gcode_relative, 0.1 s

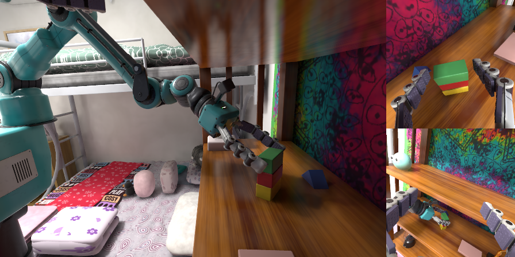R 584 -183 1508, 90 43 -7, 43 -90 4, 116. L 833 -98 1223, 69 -53 -50, -61 -79 0, 86. Camera 723 -455 1376, -10 96 -25, 99 9 -6

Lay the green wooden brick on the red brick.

T2 G91 G1 X-6.0 Y4.3 Z4.2
